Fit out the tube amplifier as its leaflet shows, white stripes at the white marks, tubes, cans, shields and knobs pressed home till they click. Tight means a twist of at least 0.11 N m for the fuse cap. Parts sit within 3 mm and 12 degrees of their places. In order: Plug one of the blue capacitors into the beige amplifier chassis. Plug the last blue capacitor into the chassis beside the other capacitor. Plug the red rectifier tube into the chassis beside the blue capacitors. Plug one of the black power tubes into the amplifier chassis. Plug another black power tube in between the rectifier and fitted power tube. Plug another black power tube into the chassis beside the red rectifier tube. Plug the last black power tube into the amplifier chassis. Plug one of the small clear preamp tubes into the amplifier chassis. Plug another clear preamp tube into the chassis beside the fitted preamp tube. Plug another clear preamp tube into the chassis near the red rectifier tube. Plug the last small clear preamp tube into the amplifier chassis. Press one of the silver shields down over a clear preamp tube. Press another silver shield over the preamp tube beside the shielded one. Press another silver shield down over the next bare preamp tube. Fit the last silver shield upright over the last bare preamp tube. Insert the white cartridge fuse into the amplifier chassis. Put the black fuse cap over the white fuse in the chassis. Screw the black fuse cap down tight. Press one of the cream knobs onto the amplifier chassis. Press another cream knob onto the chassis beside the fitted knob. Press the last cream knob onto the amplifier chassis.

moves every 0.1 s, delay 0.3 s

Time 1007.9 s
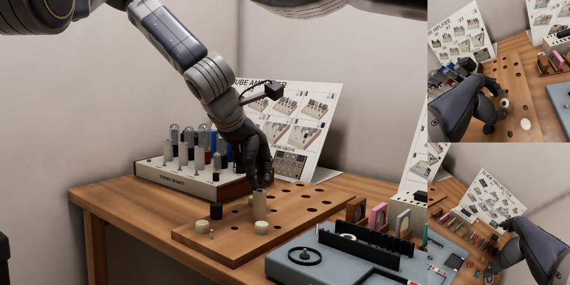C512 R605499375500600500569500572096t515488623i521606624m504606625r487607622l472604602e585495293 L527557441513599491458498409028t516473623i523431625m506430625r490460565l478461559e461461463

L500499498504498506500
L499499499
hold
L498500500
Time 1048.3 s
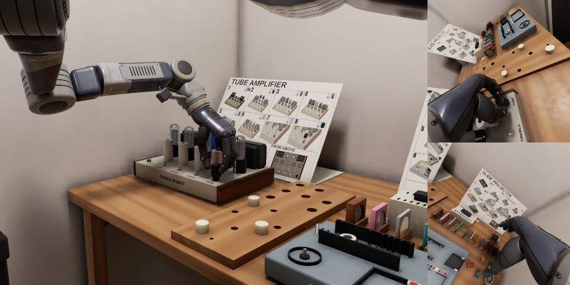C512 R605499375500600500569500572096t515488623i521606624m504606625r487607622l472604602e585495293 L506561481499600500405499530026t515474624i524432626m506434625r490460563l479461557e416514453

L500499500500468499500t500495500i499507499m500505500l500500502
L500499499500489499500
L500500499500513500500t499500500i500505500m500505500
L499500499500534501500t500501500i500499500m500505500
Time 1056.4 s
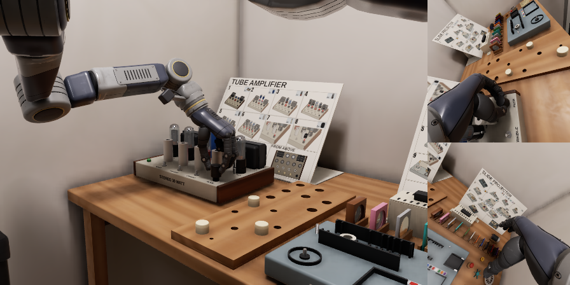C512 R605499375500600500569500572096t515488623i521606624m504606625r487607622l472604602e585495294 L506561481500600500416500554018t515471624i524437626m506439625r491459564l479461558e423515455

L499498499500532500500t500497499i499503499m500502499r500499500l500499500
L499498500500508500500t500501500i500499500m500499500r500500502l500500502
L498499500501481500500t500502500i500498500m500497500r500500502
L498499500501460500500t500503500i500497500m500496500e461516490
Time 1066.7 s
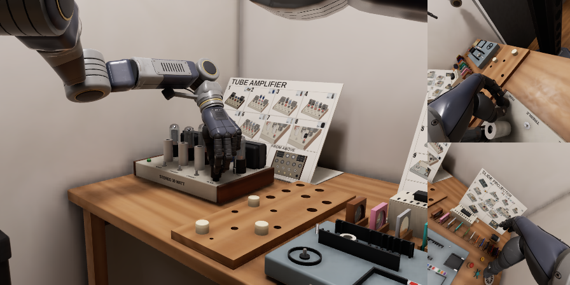C512 R605499375500600500569500573096t515488623i521606624m504606625r487607622l472604602e585495293 L506561481500600500442500581023t515473625i524435625m506436625r490460564l479461558e432509460

L500499500500447500500
L500499499501450499500m500498500r500500501l500500501
L500499498501453499500t500500501i500501500m500501500r500500502l500500502
L500499498500467499500t500497501i500505500m500505500e493509489
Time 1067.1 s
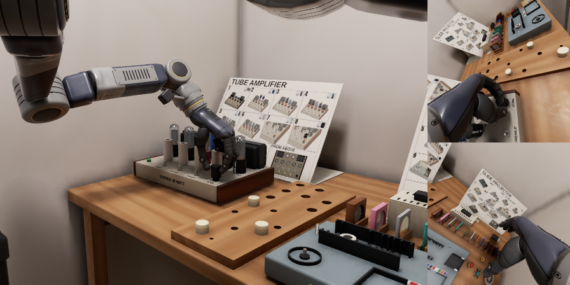C512 R605499375500600500569500572096t515488623i521606624m504606625r487607622l472604602e585495294 L506561481499600500401499514025t515474624i524433625m506434626r490460564l479461558e415518450

L500499499
L499500501500510500500t500494500i500505500m500506500
L499500500500531501500t500498499i500501499m500502499
L498500500500544500500t500493498i500503499m500503498r500500499l501500499
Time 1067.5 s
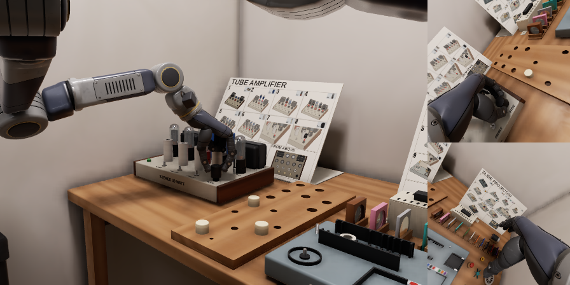C512 R605499375500600500569500572096t515488623i521606624m504606625r487607622l472604602e585495294 L506561480500600500406500467021t515473625i524437626m506436626r490460566l478461560e410523444

L498500500500550500500t500488496i499505498m500505497r500500497l501500497
L499499500500553500500t499486496i499507498m500507497
L499499499499554500500r500500497
L500499499499553500500t499488497r500500497l501500498e548475525
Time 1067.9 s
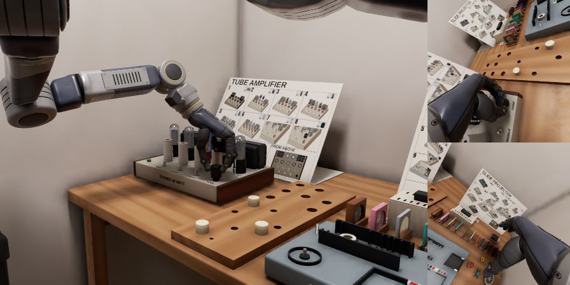C512 R605499375500600500569500572096t515488623i521606624m504606625r487607622l472604602e585495294 L506561481500600500403499526019t516471624i524437625m506437625r490460565l479461559e416517451

L500499499500553500500l501500498
L500498499500543499500r500500497l500500498
L500498499500522500500r500500497l500500498
hold
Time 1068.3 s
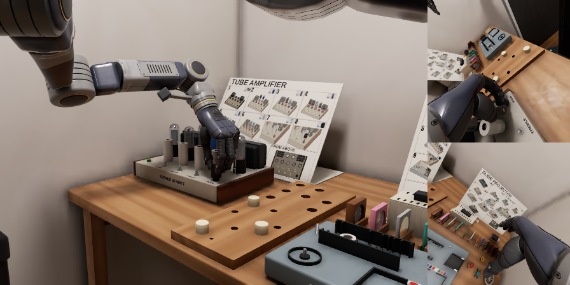C512 R605499375500600500569500573096t515488623i521606624m504606625r487607622l472604602e585495294 L506561481500600500453500588018t516470624i524438625m507437625r490460562l479460556e435507461

L499498499r500499497l500499498
Lt498490497m499506498l500499498
Lt499494499i499503499m500503499r500500499l500500499
L499499499500499500500t500499500i500501500m500501500r500501501l500501501
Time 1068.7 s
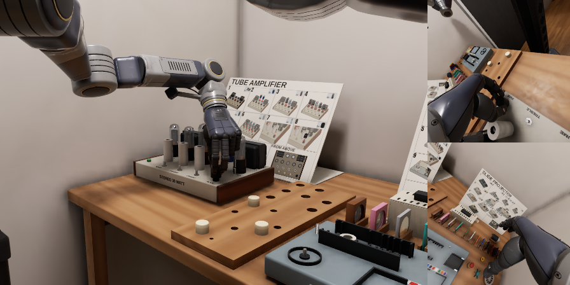C512 R605499375500600500569500573096t515488623i521606624m504606625r487607622l472604602e585495294 L506561481500600500470500596018t516471624i524438625m507438625r490460559l479460553e441505462

L500499499500488500500t500501500i500499500m501499500
L499499500500469500500t500502500i500497500m500497500e470511493
L499500500500454500500t500503500i500496500m500496500
L498500499500449500500m500497500e453521480
L498499499500448499500t500501500m500497500r500500501l501500501
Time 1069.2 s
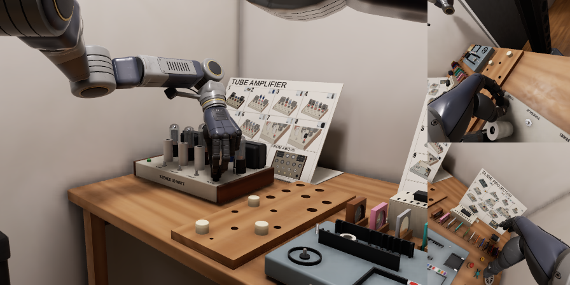C512 R605499375500600500569500572096t515488623i521606624m504606625r487607622l472604602e585495293 L506561481500600500457500590021t516473625i524436625m507437626r490461559l478461553e435508461

L499499499500447499500r500500502l500500503e462518475
L500499498500448500500t499500500r500499505l500500504
L500500498500450500500i499499500e485525474
L500500499500458499500t499494500i499505500m500506500r500499505l501500504
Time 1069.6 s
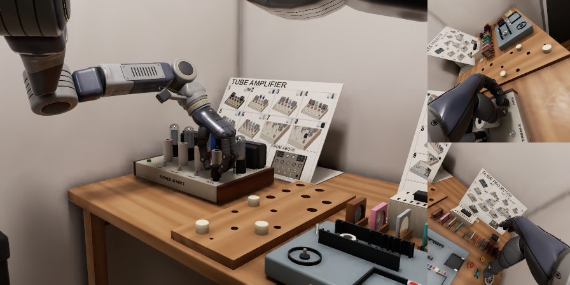C512 R605499375500600500569500572096t515488623i521606624m504606625r487607622l472604602e585495293 L506561481500600500406500534027t516475625i524433625m507433626r490461559l479461554e415516451

L500499500500477499500
L500499499500501500500t500494500i500505500
L499500499500525501500t500499500i500503500m500501500
L499501500500542501500t500492498i500503499m499503498l500500499
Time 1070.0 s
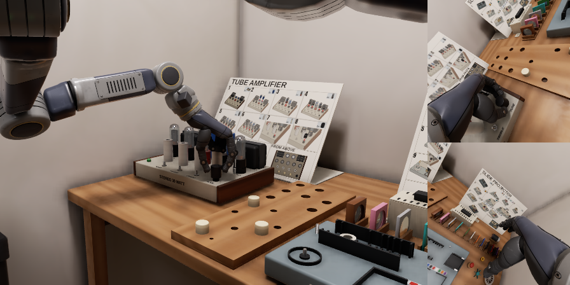C512 R605499375500600500569500572096t515488623i521606624m504606625r487607622l472604602e585495294 L506561480501600500405501468023t515473625i524435626m507435626r490460565l479461559e411525443

L499500500500550500500t500487496i499506498m499507497r500500497l500500497
L499500499500552499500t501481494i499508497m499509496
L499499499500553499500t500483494
L500499499500553500500i499508497r500500497l501500498e545475526
